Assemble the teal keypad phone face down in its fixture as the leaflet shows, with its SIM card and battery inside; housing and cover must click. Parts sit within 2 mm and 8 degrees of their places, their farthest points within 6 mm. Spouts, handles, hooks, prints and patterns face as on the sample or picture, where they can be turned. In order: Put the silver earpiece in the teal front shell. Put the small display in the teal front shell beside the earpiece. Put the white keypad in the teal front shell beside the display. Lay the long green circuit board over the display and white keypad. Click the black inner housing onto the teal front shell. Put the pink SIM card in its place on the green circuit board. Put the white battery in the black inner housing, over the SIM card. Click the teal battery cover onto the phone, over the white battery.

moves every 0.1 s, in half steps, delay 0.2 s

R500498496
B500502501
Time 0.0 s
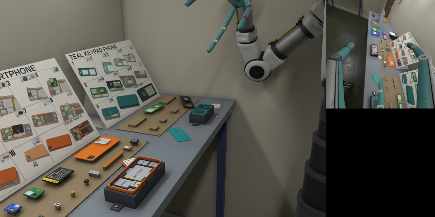C519 R536517475439553441433506574175t500404700i583548700m417548700e595562544

B501508504
B501516507
B502526511
B502534514
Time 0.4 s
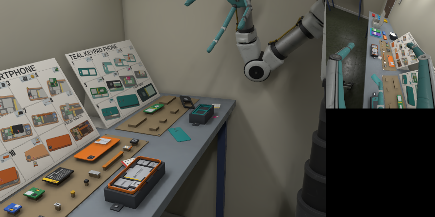C519 R535517473439552440433506574175t500404700i583548700m417548700e591562541

B502541518
B502547521
B503553524
B504559526
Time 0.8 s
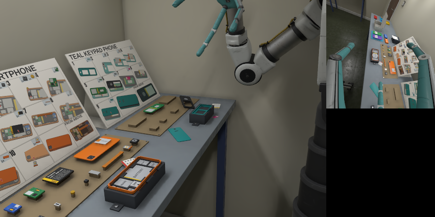C519 R523517454443553437429506570175t500404700i583548700m417548700e576562525

B504563528
B503567530
B503570531
B503573532
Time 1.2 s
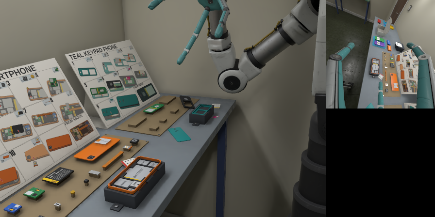C519 R508517424448553433424506564175t500404700i583548700m417548700e555562500

B504574533
B503573533
B503572532
R504498500 B503570531
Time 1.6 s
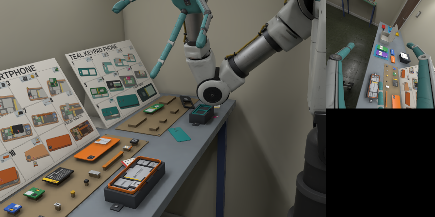C519 R493517388454553428418506557175t500404700i583548700m417548700e533562469

B504567530
B503563529
B503559526
B503554524
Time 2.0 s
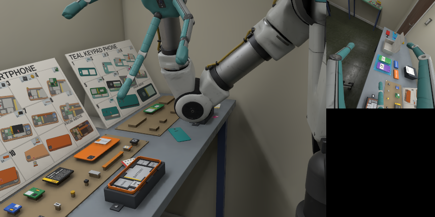C519 R483517358460553425414506550175t500404700i583548700m417548700e520562445

B503547521
B502540518
B502532514
B502525511
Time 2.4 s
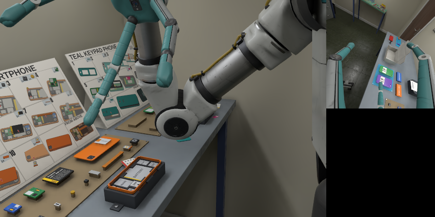C519 R476517328466553422410506544175t500404700i583548700m417548700e505563415

B501516507
B500508504
hold
hold
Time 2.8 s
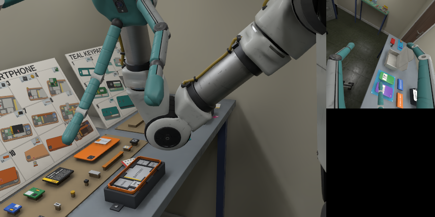C519 R475517318468553422409506541175t500404700i583548700m417548700e501563406

hold
hold
hold
hold
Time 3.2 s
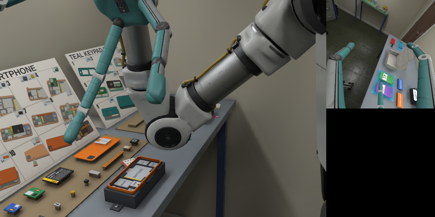C519 R475517320468553421409506541175t500404700i583548700m417548700e501563406

hold
R500500498500502498500
R498504504499504494500
R495510509500508488500e510504517
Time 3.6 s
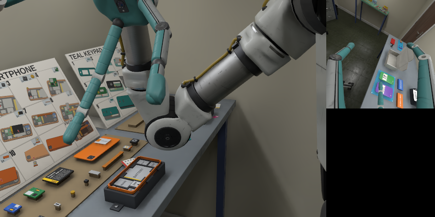C519 R475517319468553422409506541175t500404700i583548700m417548700e501562406

R490516517498512482500e515506526
R487522525497518473500e518506534
R484528532496524467500e523508539
R481534540495528461500e529508546
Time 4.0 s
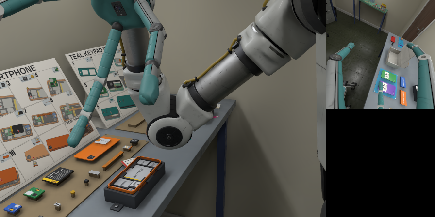C519 R474519322468555423412513546175t500404700i583548700m417548700e502563407

R480540548494534455500e534508553
R477546556492540449500e539508559
R476552564493546443500e544506566
R477556572492550438500e550502571
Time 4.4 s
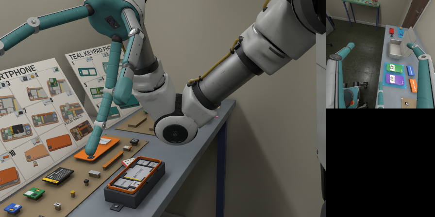C519 R470527330468560427430537561175t500404700i583548700m417548700e508564417

R480558582492556435500e555500575
R481562590491562430500e561496578
R484562599491568428500e564492583
R487564605489572426500e570486585
